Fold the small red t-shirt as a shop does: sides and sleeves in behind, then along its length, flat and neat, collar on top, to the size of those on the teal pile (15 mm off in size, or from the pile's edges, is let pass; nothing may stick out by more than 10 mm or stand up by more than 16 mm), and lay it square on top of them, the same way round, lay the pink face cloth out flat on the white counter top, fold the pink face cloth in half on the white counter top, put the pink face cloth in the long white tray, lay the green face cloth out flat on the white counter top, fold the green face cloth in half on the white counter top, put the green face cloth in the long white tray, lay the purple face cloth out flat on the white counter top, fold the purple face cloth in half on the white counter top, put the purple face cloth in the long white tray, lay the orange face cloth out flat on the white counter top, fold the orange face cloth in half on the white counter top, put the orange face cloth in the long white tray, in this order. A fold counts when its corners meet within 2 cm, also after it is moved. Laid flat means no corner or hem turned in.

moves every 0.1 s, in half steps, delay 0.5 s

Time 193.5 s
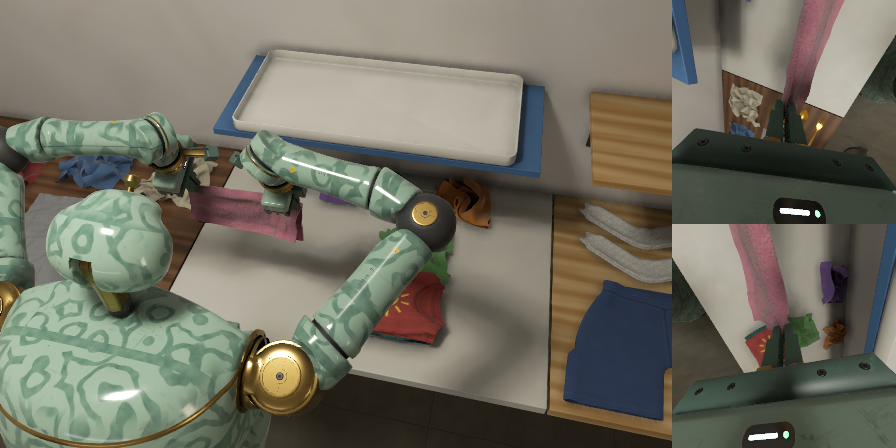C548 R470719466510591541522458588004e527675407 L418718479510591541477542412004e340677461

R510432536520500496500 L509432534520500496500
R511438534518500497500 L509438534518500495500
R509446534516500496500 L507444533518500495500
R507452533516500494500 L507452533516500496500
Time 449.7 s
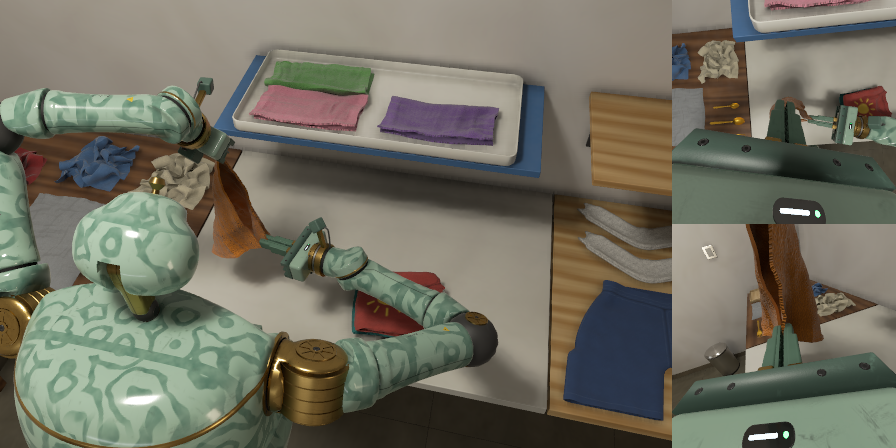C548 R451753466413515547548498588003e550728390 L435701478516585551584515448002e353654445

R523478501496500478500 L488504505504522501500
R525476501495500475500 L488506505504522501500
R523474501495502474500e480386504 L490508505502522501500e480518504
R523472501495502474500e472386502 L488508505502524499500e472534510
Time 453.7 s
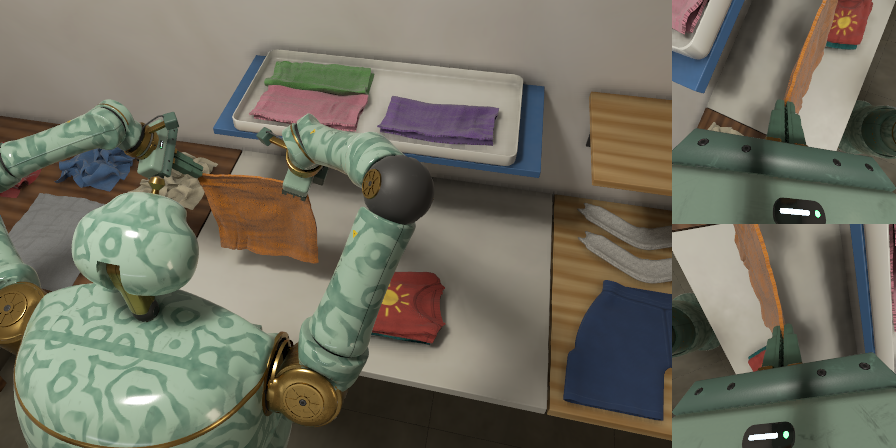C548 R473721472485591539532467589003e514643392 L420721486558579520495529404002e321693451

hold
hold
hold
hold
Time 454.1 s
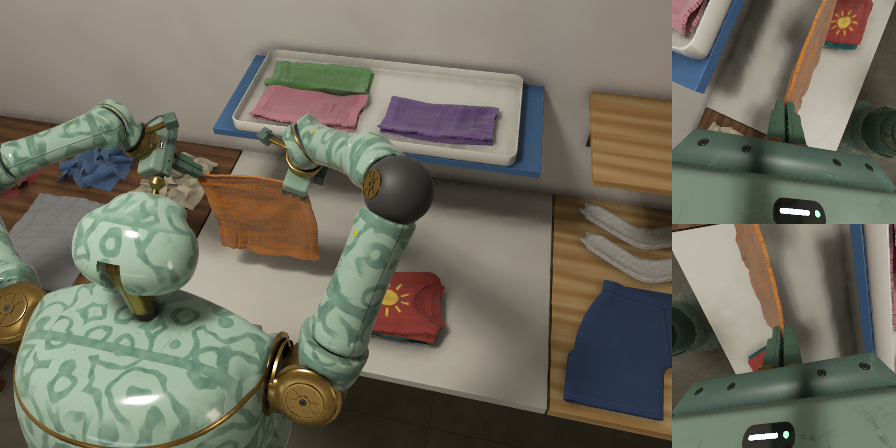C548 R473721472485591539532467589003e514643392 L420721486558579520495529404002e321693451

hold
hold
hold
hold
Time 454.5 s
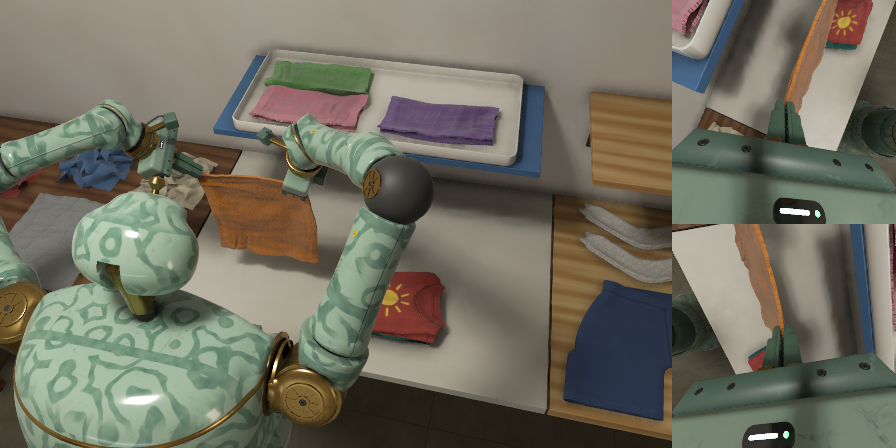C548 R473721472485591539532467589003e514643392 L420721486558579520495529404002e321693451

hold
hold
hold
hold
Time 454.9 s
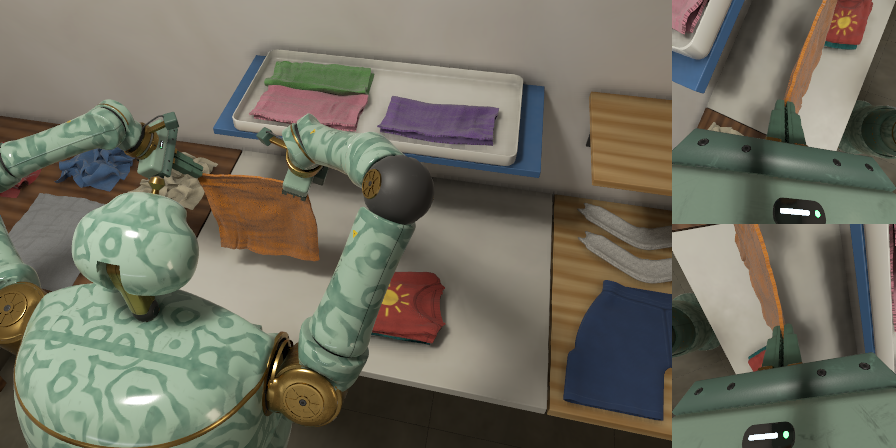C548 R473721472485591539532467589003e514643392 L420721486558579520495529404002e321693451

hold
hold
R502500501501500498500 L500500500
R504512507505502497500e500504508 L502510507504498499500
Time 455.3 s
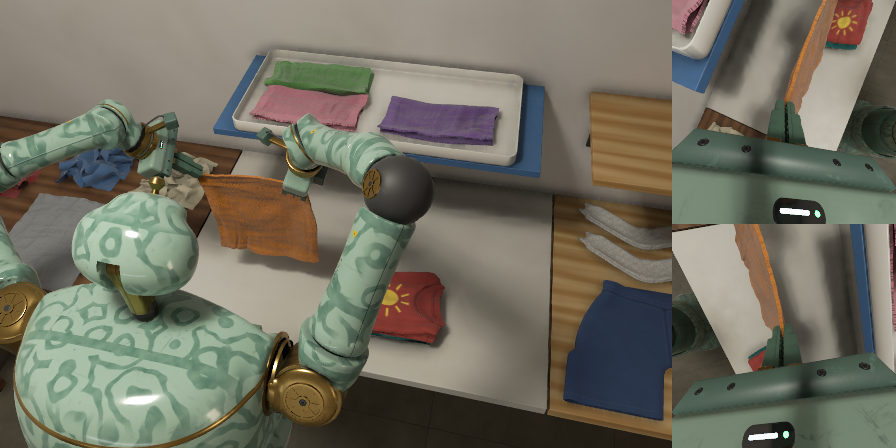C548 R473721472485591539532467589003e514643392 L420721486558579520495529404002e321693451

R506528516512502495500e498508514 L504522516511494497500
R507538525517504493500e490508520 L505530525516490496500
R509542532519506491500e479504523 L505532531516488496500
R511542534521506492500e473504527 L506532535518488495500
R512542537523506492500e480512534 L509534540520486496500
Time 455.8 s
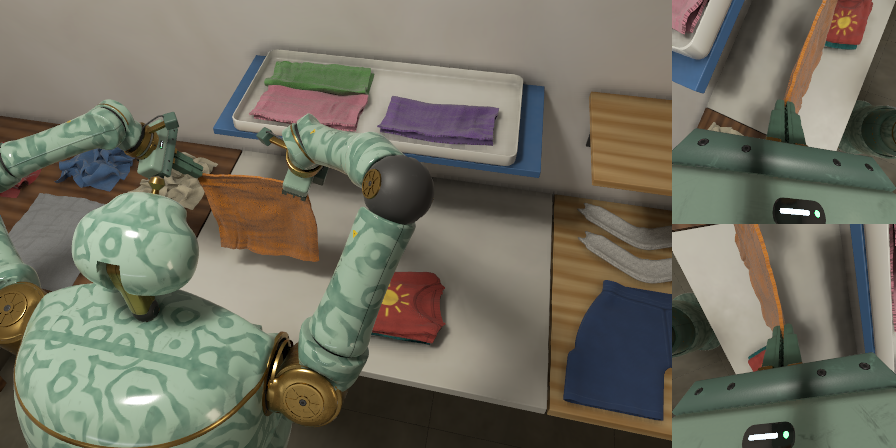C548 R473721473485591540532466589003e514643392 L420721486558579521495529404002e321693451

R513540541524506490500e489522538 L510532543520486496500
R514538544524506490500e496530543 L510530543520486496500
R512534543523506492500e506538542 L508526542520488496500
R512526543521506492500e518544539 L509520540518488495500
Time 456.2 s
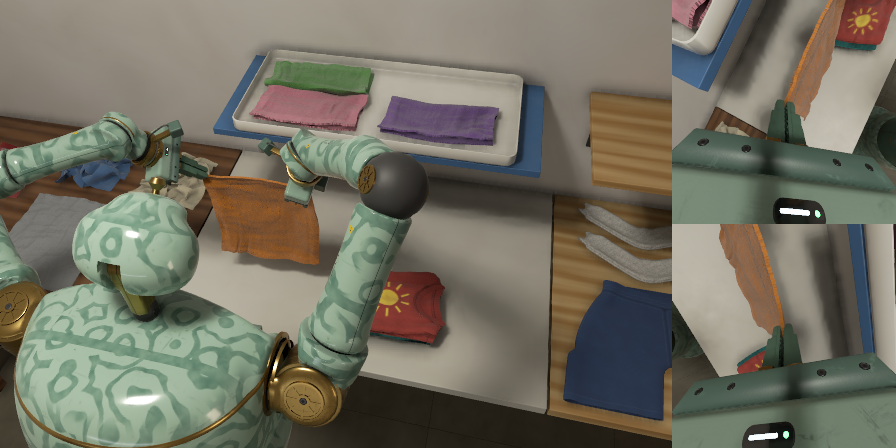C548 R474729478491586550533455583003e511644397 L421727491558575532502538408002e321698452

R511520539519506493500e525548535 L508518538516488496500
R511518533516506494500e529548529 L507516531514490496500
R507526512e530546524 L500526513
R502536494e532546518 L496538493
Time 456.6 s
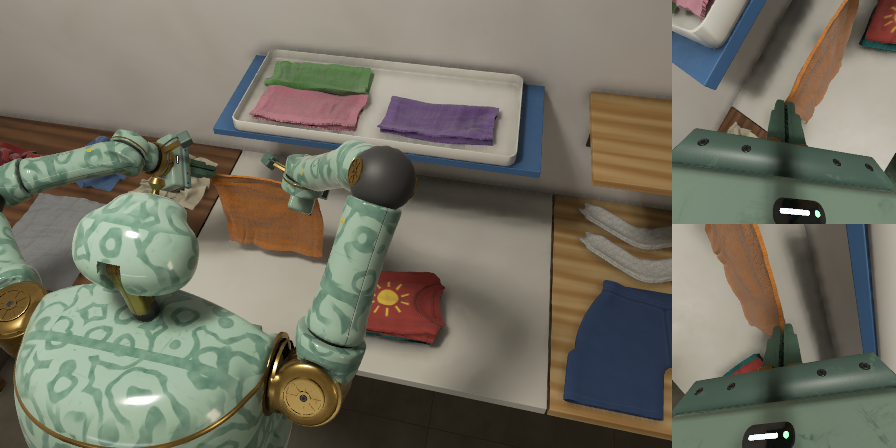C548 R477738487498578563532441574003e510650406 L424734500557567547512551415002e323703453

R499540483500500500500e529544515 L493544481499500502500
R496542480498500501500e530542511 L492544477498500501500
R495538475496500501500e529540509 L492540472496502501500
R494538471494498500500e527540506 L489540466495504503500
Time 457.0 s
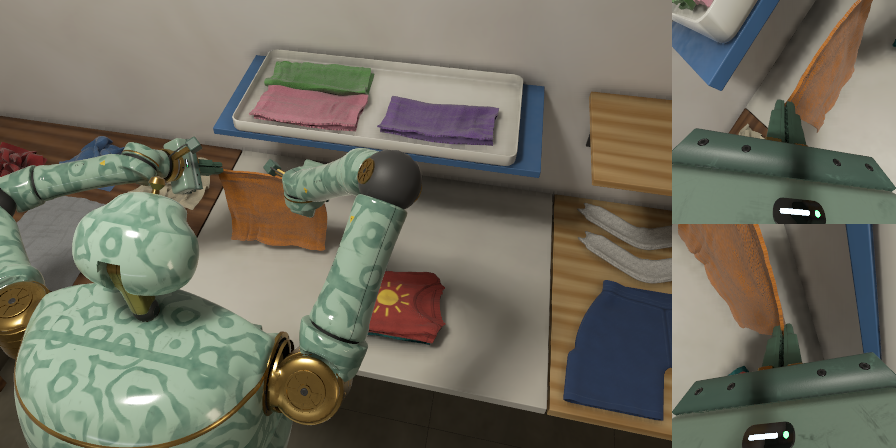C548 R478744494503570571532432566003e515660412 L426738507555560558519559421002e325707455

R493534467491498502500e527534502 L488538463493506502500
R494534465491498502500e525534501 L489538461491506503500
R493532467491498502500e523532501 L490536464491504503500
R493534467489498501500e516530503 L491536462493504504500
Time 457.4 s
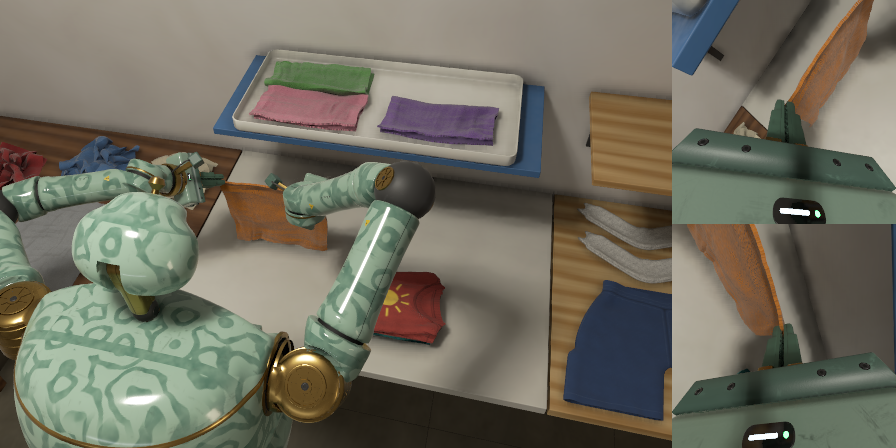C548 R477752490502571571532433567003e521669415 L424748503556561557518558420002e323712453

R491534466489498501500e507520504 L488536463493506502500
R492534464489498501500e503510503 L488536463491506502500
R492532464489498501500 L490536464491506503500
R492532464489498501500 L490534464493506504500
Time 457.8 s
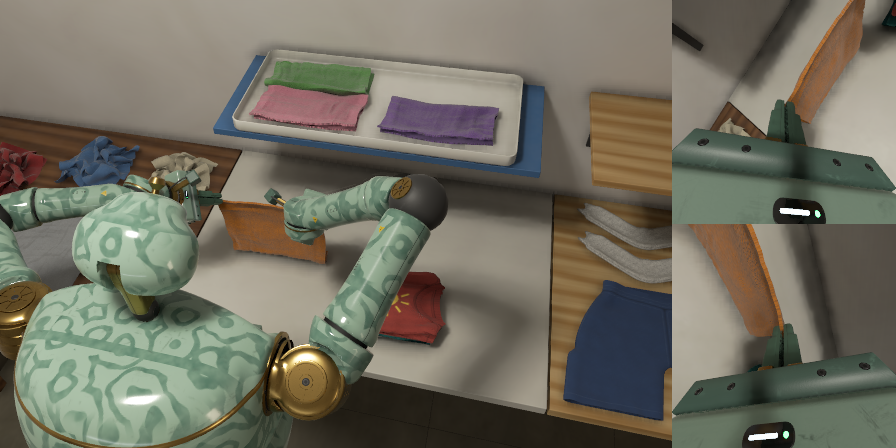C548 R476760484500575567532437571003e526677415 L422756496557564551514553417002e320714451

R491534466489500501500 L490536464493506504500
R491534466489498501500 L488536463491506502500
R492532464489498501500 L488534463491506502500
R494530465489498501500 L490534464491506503500
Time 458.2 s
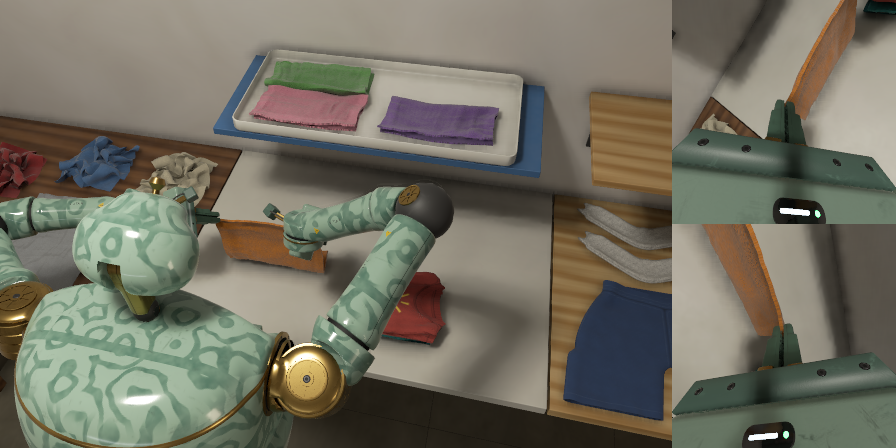C548 R474767477498579561531443576003e527680416 L420763488558568545510549413002e318717449

R494532465489498501500 L490534464491504503500
R491534466489498501500 L490536464493504504500
R491534466489498501500 L490536464493506502500
R491534466489500501500 L490536464493506502500
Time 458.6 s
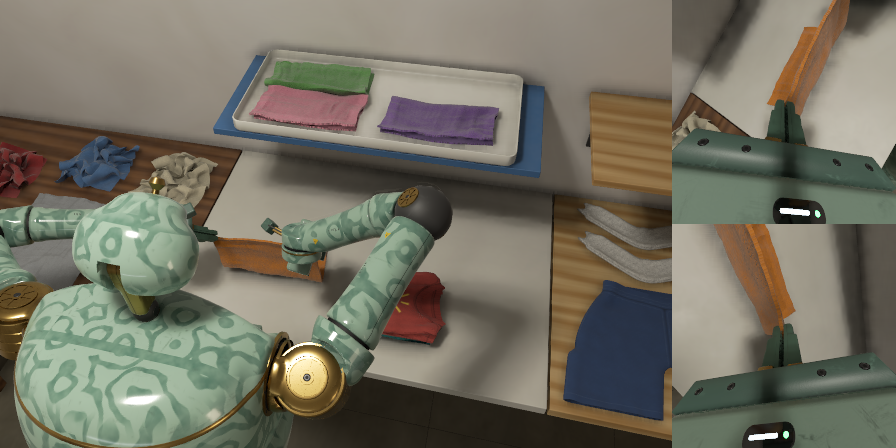C548 R472774470497584555531449580003e528683417 L418771480559571538506544410002e316719447

R491532466491500502500 L490534464491506502500
R492532464491498502500 L489534466493504504500
R492532464491498502500e510532501 L489534466493504504500
R494532465490498499500e508532502 L490534464493504502500
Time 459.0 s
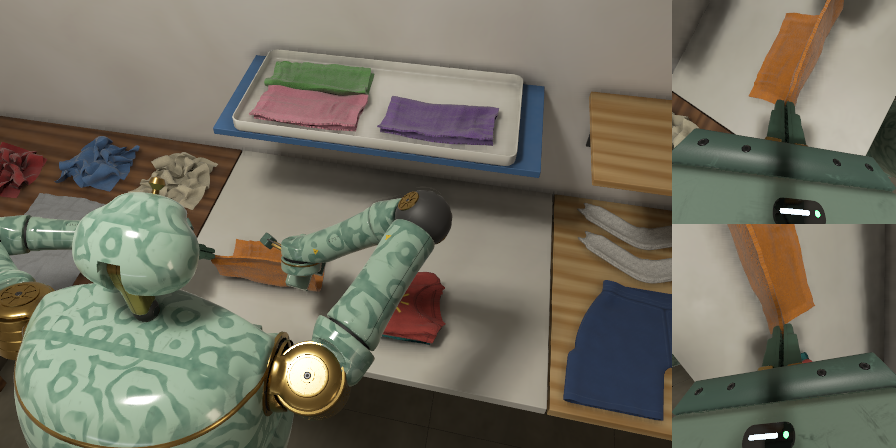C548 R470780463495587549530455584003e527687419 L417778473558575532502539408002e314722445

R493532467490498499500e501528504 L490536464493504502500
R491532466492498500500e498524506 L490534464493504502500
R490532464492500500500e496526507 L490534464493506502500
R492532464492500500500e496524507 L490534464493506502500
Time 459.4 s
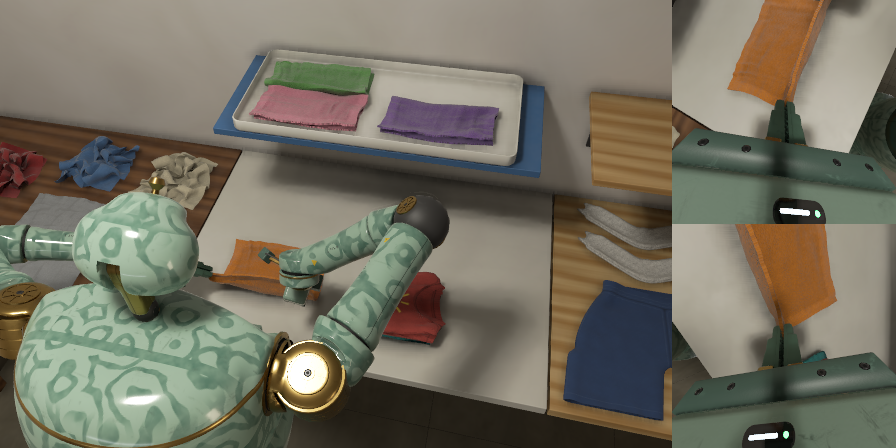C548 R469787456494590543529460587003e528693420 L415786466558577526498534406002e313724443

R491530466494500500500e494522507 L490534464495504503500
R491530466494498500500e494520507 L489532466495502503500
R494518477 L494520477
R498506491 L496508493498502501500
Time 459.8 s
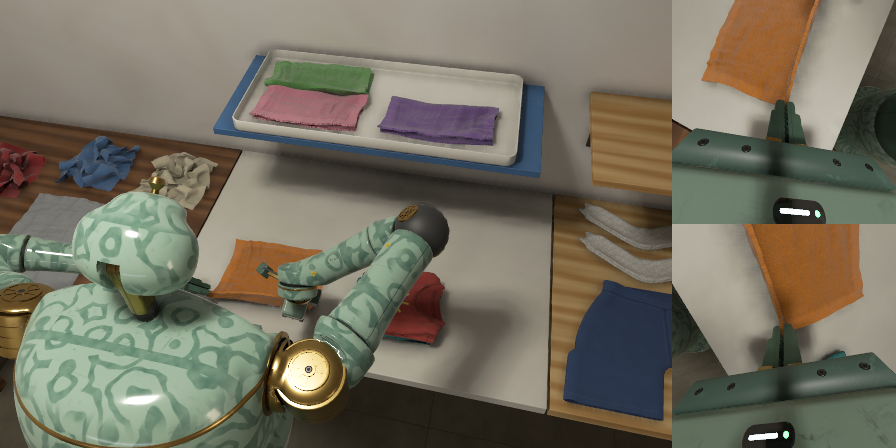C548 R467794448493593537528466590003e528699421 L413793458558579521495529404002e312727441

hold
hold
R500504492494500500513 L498502491498500508514
R498506485487500500517 L498506485494502513518
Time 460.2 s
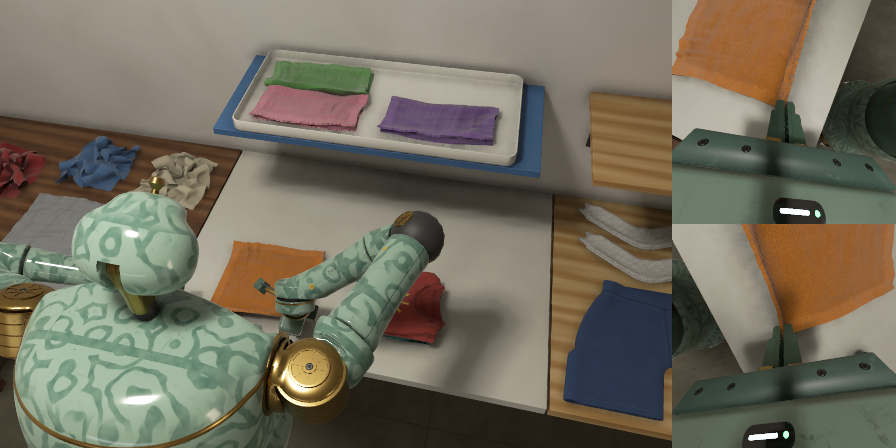C548 R465801441493594533528470591003e526703422 L411800451558580516492525404002e311730439

R494502484483498501500 L497502482490506520500
R494496484479498500500 L493496483489508524500
R494496479479498500500 L489494482488510528500
R495498475480498498500 L483496480486508527500e530476534
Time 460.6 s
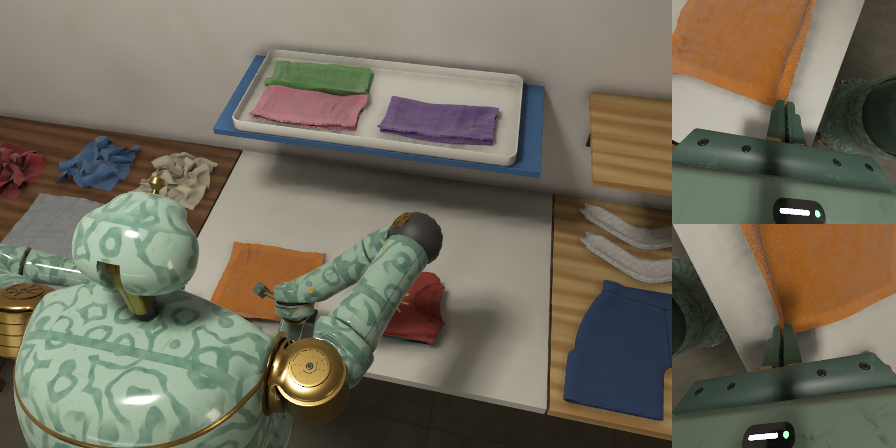C548 R465801441493594532528471592003e526703422 L411800451557580515491524403005e312729439

R493496473480498498500 L482496478486508525500e527476529
R493492473482498499500e498498501 L482492478489506522500
R492484477485498500500e510502495 L485484481492506519500
R495476482487498500500 L490476484493506517500
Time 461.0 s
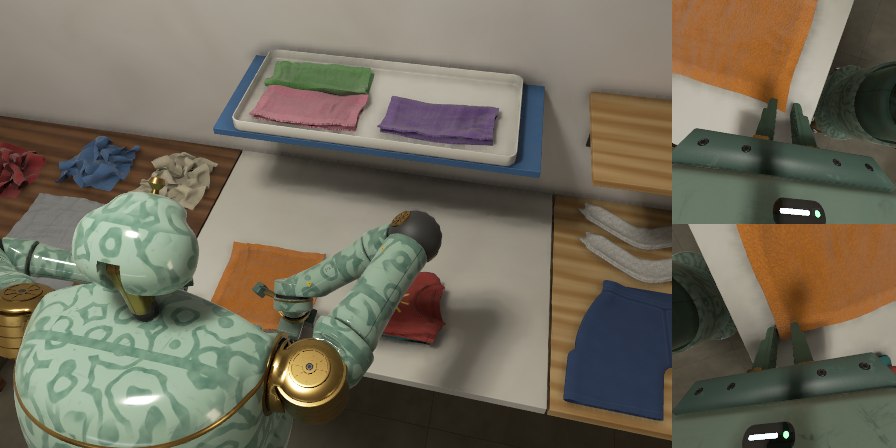C548 R464801438493598520527483595020e525701423 L409800447545589507484516403020e317727445

R500470494492498500500 L499470496495504511500
R503470505496500499512 L505470506498500506512
R502478515 L511478518501500511500
R504488522499500498512 L519490529504500522514
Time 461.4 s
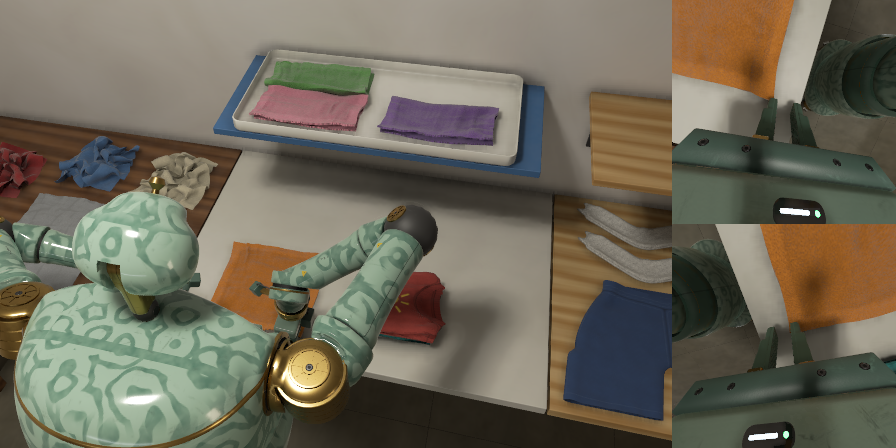C548 R463800432493600507526495597020e525701423 L405799443530596497477504403020e321723450

R507494525499500496500 L523494536507500527500
R505496525499500496500 L521494534507500525500
R502496515 L511496520506500516500
hold
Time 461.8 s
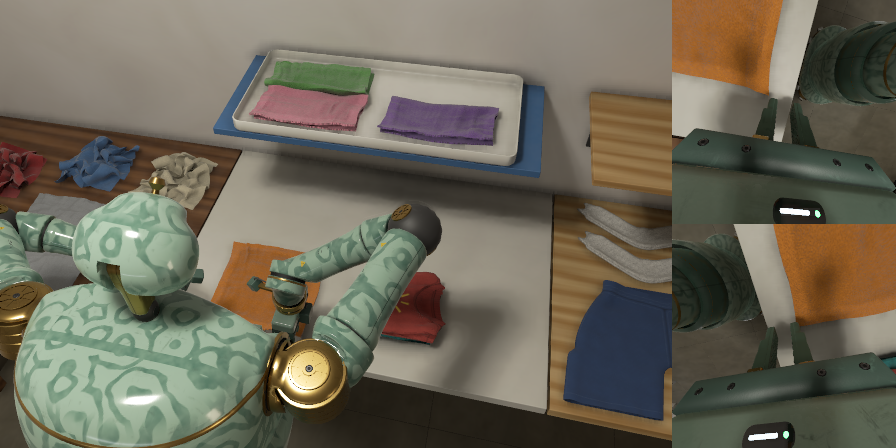C548 R463794432494600502525500597031e525697422 L405793443522597494475500403031e325718454

hold
hold
R500512500501500498497 L502512499500500500496
R501526502499500498500 L504524499499500502500
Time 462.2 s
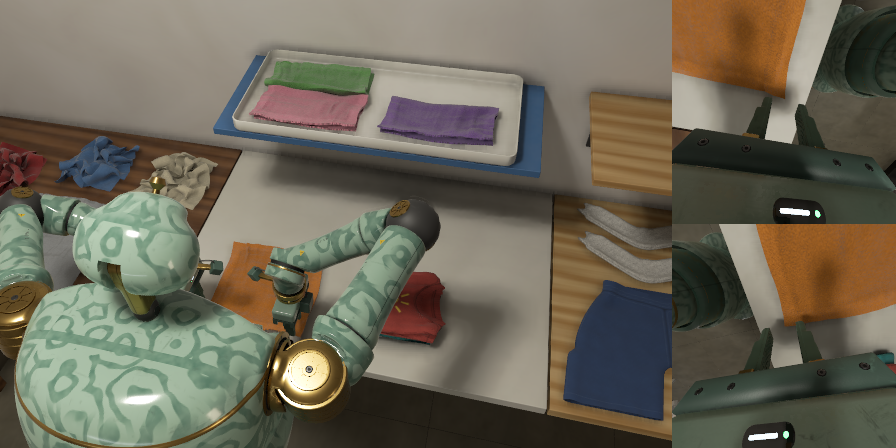C548 R464793437496600501525500597034e524696423 L409792450505600498475500403034e339714461

R501536504499500498500 L505534497501500502500
R501536504 L506536500501500502500
R499532502501500498500 L505534497501500502500
R500528500499500498500 L502528499
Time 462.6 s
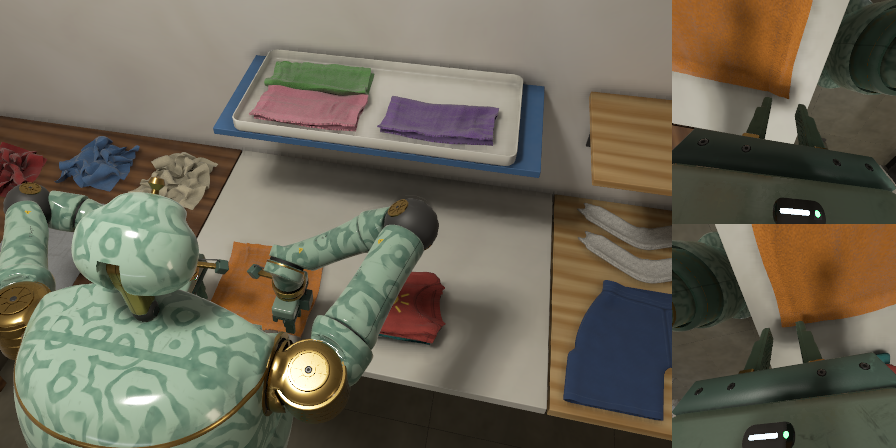C548 R464793437496600501525500597034e523696423 L409793450503600499475500403034e339715461

R500524500499500496500 L501522498501500502500
R500518500 L500518500
R500510500
hold
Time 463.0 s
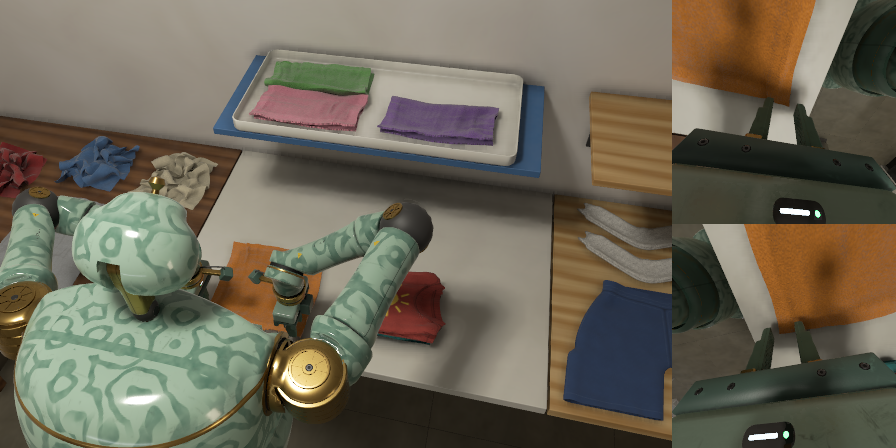C548 R464800438498600500525500597031e521701425 L410800450502600499475500403030e343720461

L500502500
hold
hold
R502504501500500500500
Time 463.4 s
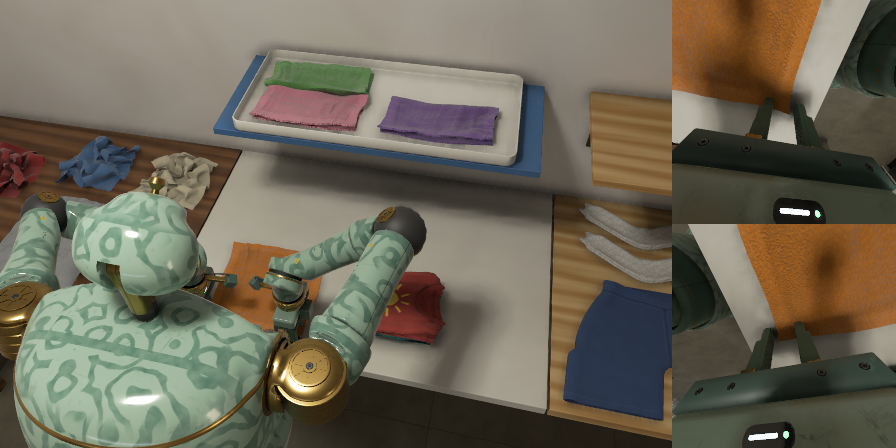C548 R464805438500600500525500597030e519704426 L410804450500600500475500403030e344722461

R501504502502500501494 L501502502502500501494
R503504505504500499500 L503502505504500499500
R503504505502500499494 L503502505504500499492
R501504504502500499492 L501502504
R501504504502500499490 L501502504502500499496
R501504504504500499496 L500500506504500499500
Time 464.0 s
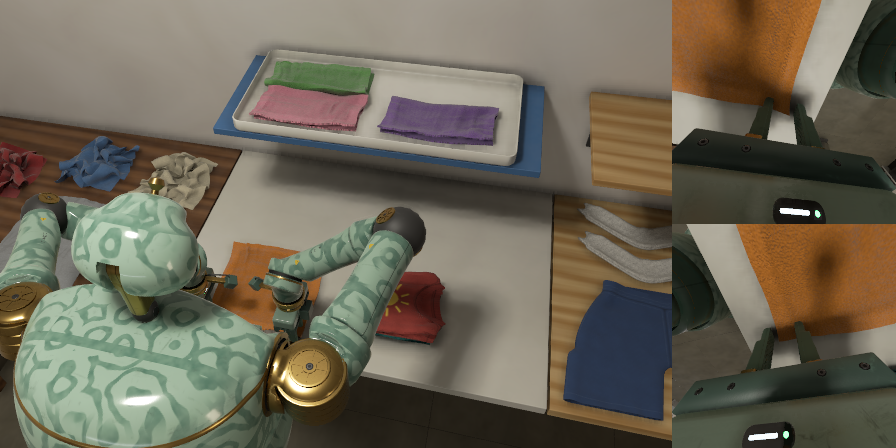C548 R464805438500600501525499597030e519704426 L411804450500600501475501403029e344722461

R501504502504500499497 L500502506504500499496
R503504505502500499496 L500502506504500499500
R503504503502500499497 L501500504504500499497
R503504505 L500502506504500499500
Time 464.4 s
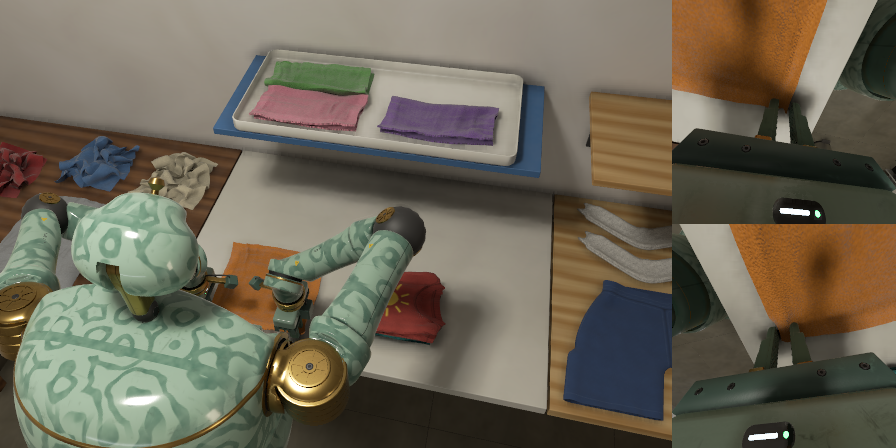C548 R464805440501600504525496597011e519704426 L411804451501600503475503403013e344722461

R503504505502500499500 L500502506504500499504
R503504503502500499503
L499502504500500500497
hold
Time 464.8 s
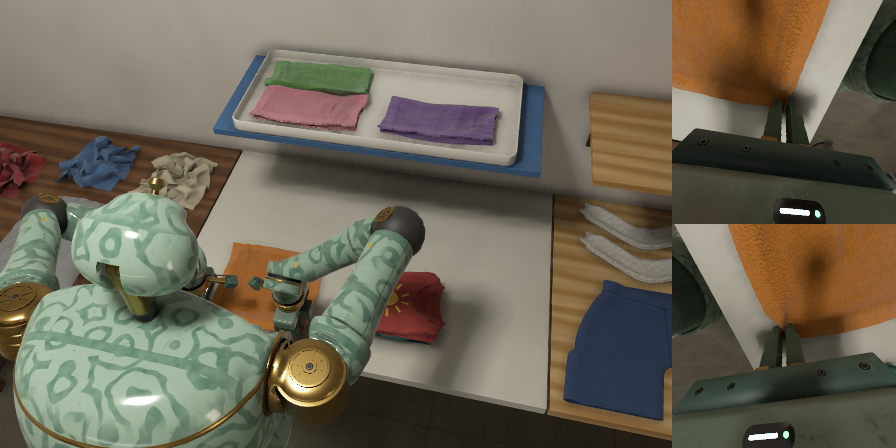C548 R464805441502600506525493597008e519703427 L411804452502600506475507403003e344722461

hold
L499502502
hold
hold
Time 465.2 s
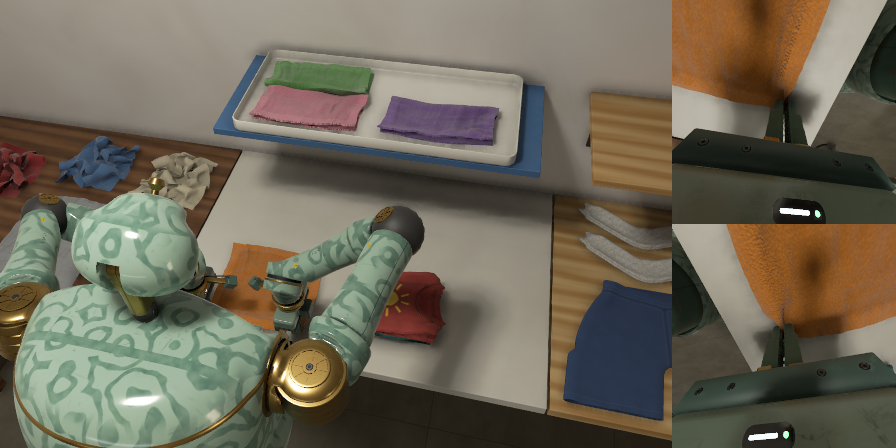C548 R464805441502600508524491597005e519703427 L411804452502600508475509404005e344722461

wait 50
R503490505498500501500 L500488506
R503476509 L501474511498500501500
R504466514495500503500 L504464516496500501500
R504462516495500503500 L503462518494500500500
R506460521495500503500 L506460523494500500500
R507460527495500503500 L506460529494500500500
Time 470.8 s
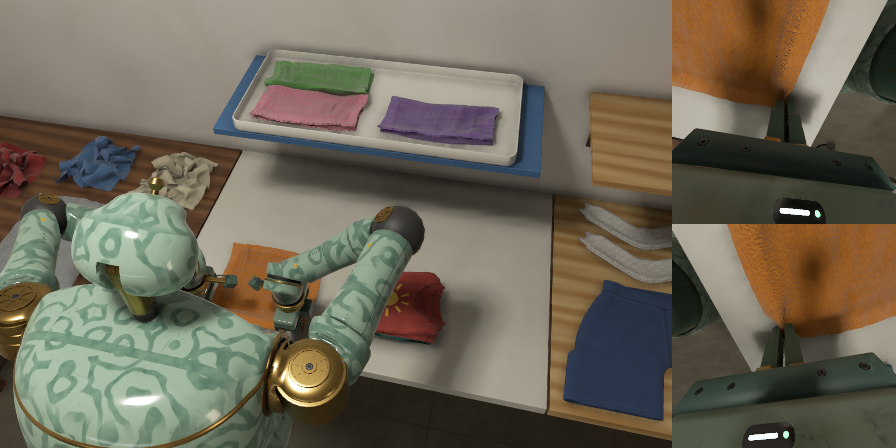C548 R464805441502600508524492597005e519703426 L411804453503600508475508404003e344722461

R509462534495500503500 L508462536494500500500
R509464538493500502500 L508464542494500500500
R510466543493500504500 L511468547494500500500
R513470548493500504500 L512470552494500500500
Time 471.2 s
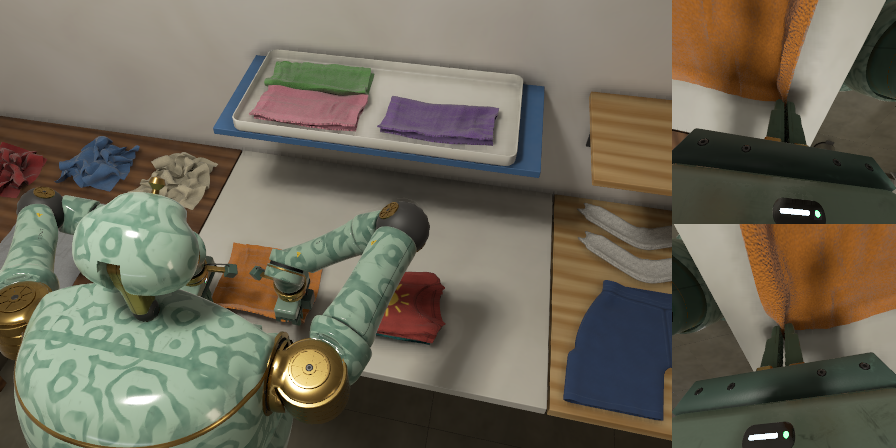C548 R465798445500600505525495597005e521698425 L412797456502600505475505403003e343716462

R514476552494500505500 L512478556492500500500
R513482554495500503500 L512484558492500500500
R512492556495500503500 L512492558494500500500
R512498556493500502500 L511498560494500500500
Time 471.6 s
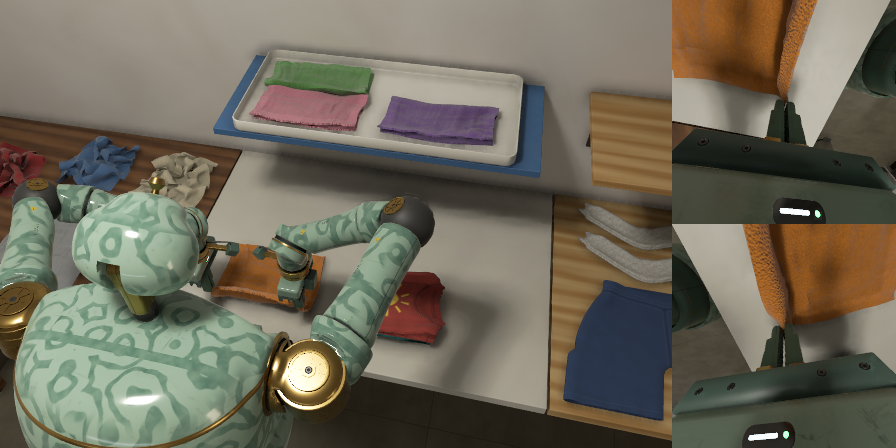C548 R467790452498600501525500597005e522694424 L414789464502600500475500403003e344712463

R513504554493500504500 L512506558494500500500
R514512552494500505500 L511512553494500500500
R513518548495500503500 L511520547494500500500
R511522541495498503500 L510524545494500500500
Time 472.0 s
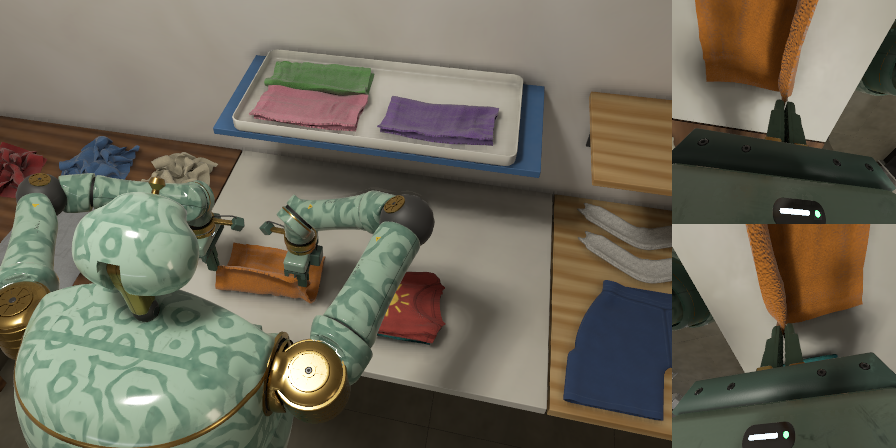C548 R470785463495600497525504597005e520695425 L417785476502600494475495403003e348711464

R508526536495500503500 L508530538496500501500
R507530531497500503500 L505532533496500501500
R507532525498500501500 L503532524496500501500
R507532519496500501500 L503532520496500501500
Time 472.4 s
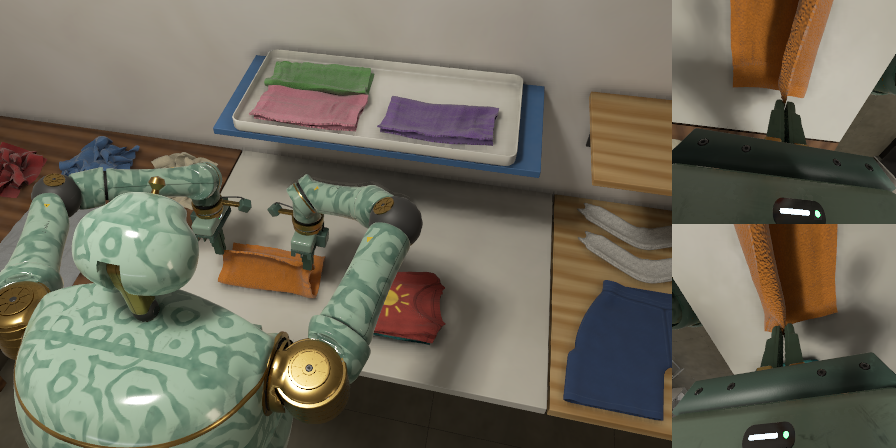C548 R472787475492599491524510596005e515700428 L419787488502599489475490404003e355714465

R504532514496500501500 L502534515496500501500
R503530511498500501500 L503530511496500499500
R503518505499500502500 L501518504
hold
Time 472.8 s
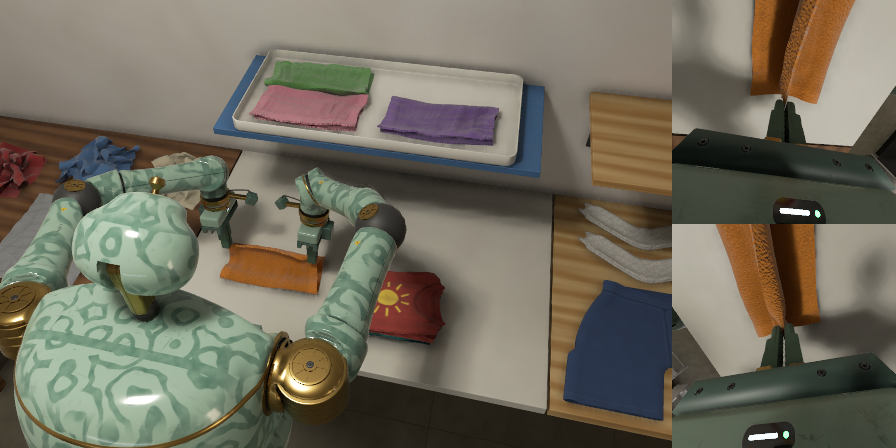C548 R474793482490599488524514596005e509708431 L421793496502599484475486404003e363719465

hold
hold
R502502509505500497513 L502502509504500499515
R504504516509500497517 L504504516509500498519
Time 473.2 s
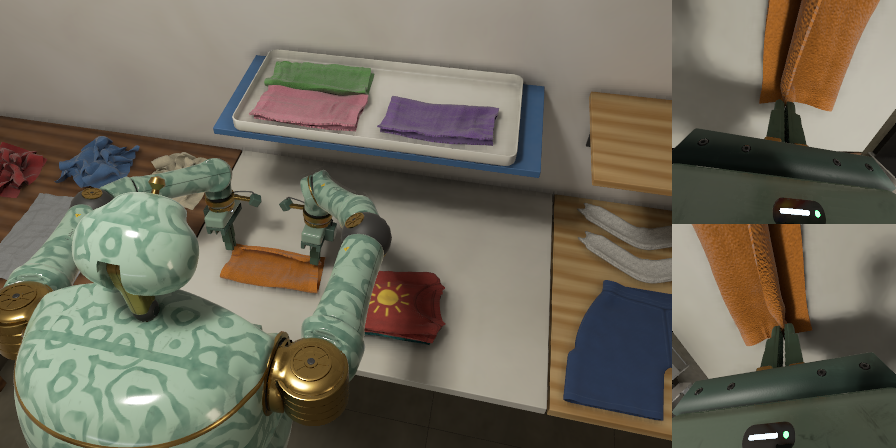C548 R475800485489598485523517596005e504714432 L422799499503598481474483405003e368724464

R505502518514502496500 L503500518513500498500
R506498516516502494500 L504494516518498497500
R506494521518502495500 L503494518518498495500
R505494525518500495500 L504496522518498495500e487488502
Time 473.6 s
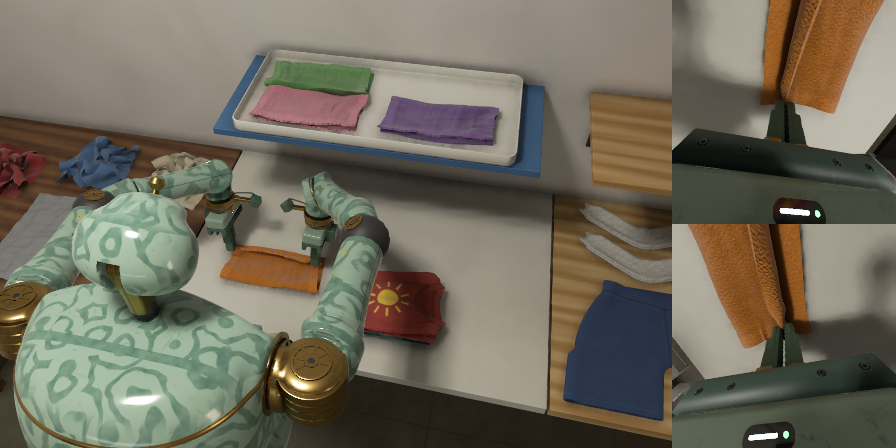C548 R475800486489598485523517596006e504714432 L422799500503598482474483405003e368724464

R506494529518500497500 L505494526518498495500
R508492528516500496500 L507490527516500496500
R508484523514502496500 L504484520514500496500
R504476516511502497500 L504476514511500497500
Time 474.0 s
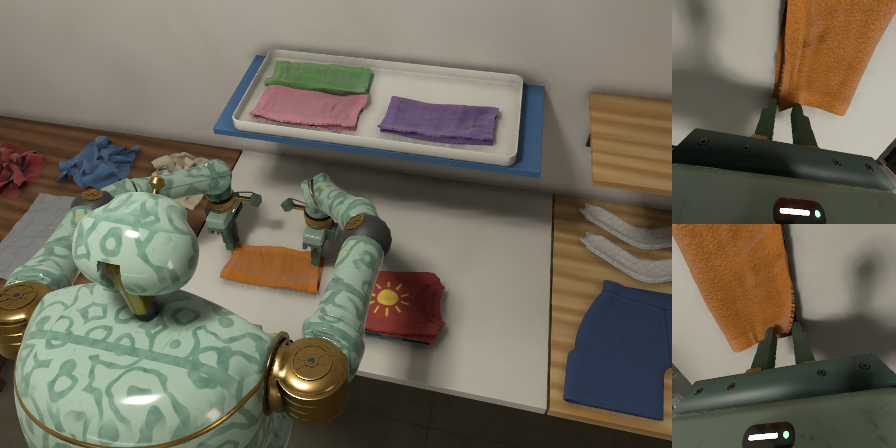C548 R476800489492600495525506597022e506713432 L423799503505600492475494403022e366723464

R501470504507500498500 L501470502507500498500
R498468493504500499505 L498470493504500499505
R496478480501500498500 L495476482
R493484469499500498510 L495484469501500502508
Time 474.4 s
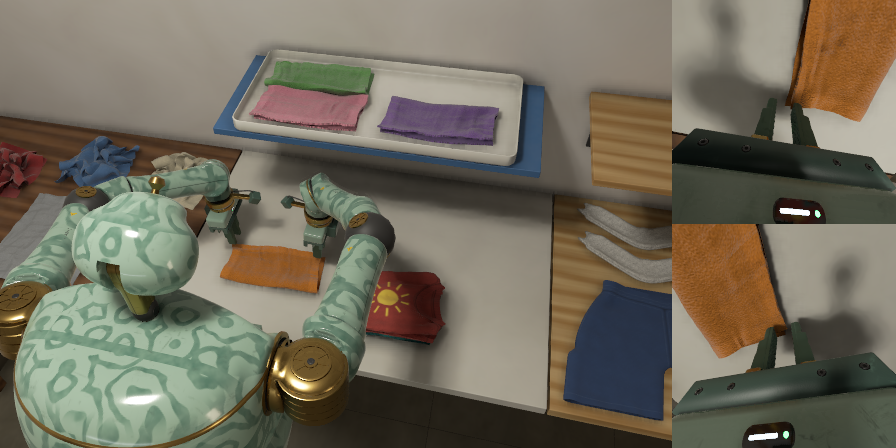C548 R477799495495600507525494597022e507711431 L424798509508600504475506403022e364721464

R491490453499500496500e516464494 L493490454501500504500
R489492440500500494500e522458488 L489492438502500507500
R487496423500500494500 L486496421503500505500
R485498412500500494500 L487500412503500505500
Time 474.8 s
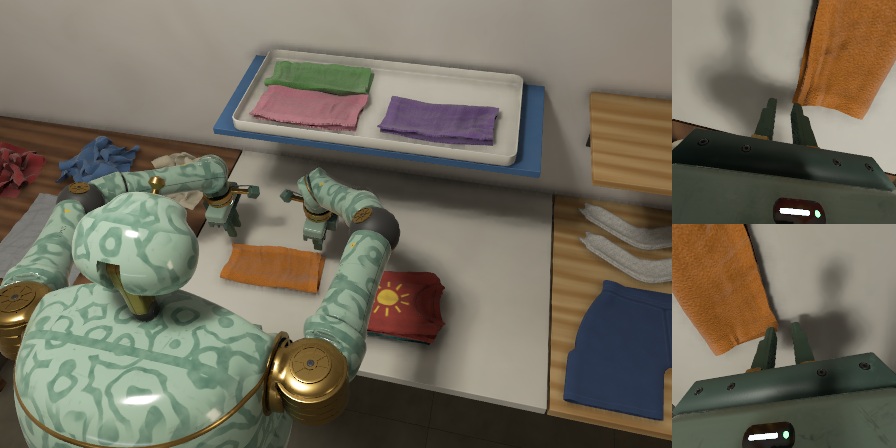C548 R478793496496599512525489596027e510706430 L424793509509599509476511404027e360718465

R487502411 L490504409503500505500
R486504421499500496503 L491506418501500504503
R492504450 L493504448
hold
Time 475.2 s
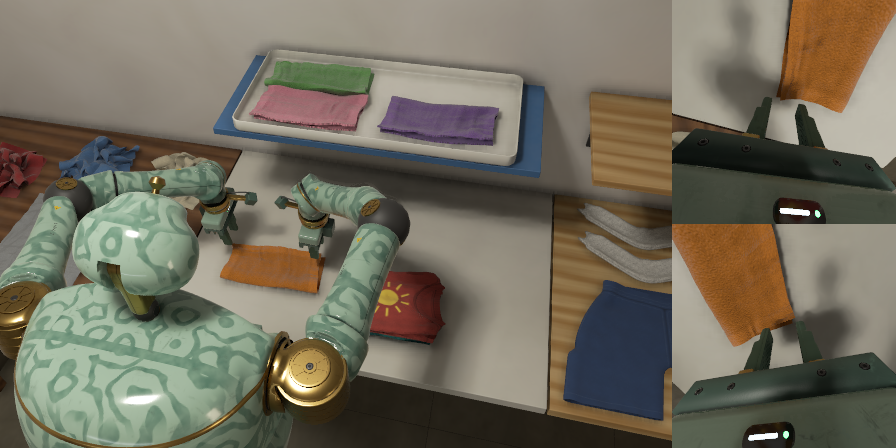C548 R475791486500599512525489596034e515699428 L422791498506599510475512404034e354714465

hold
hold
hold
hold
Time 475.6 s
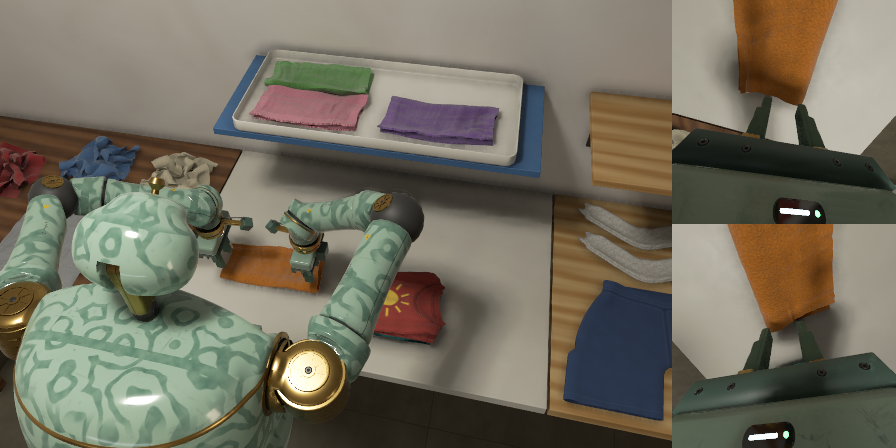C548 R473792468503599512524487596037e518694426 L420792481503599512475512404037e350713464

R501514498 L501512498
R501530498 L501526498
R500538500 L501534496
R498538499e499534504 L501536496e511516499
